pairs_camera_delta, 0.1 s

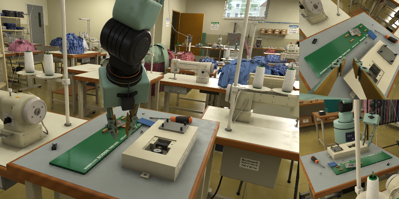R -91 100 777, -11 68 72, 95 -13 28, 32. Base. Camera 417, 5 -96 -28

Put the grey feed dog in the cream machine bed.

position x=-45 y=-1 z=+7 rotation rx=+0.7 ry=+4.4 rz=-0.7 | base forward=+0 left=+0 turn_left=+0.0
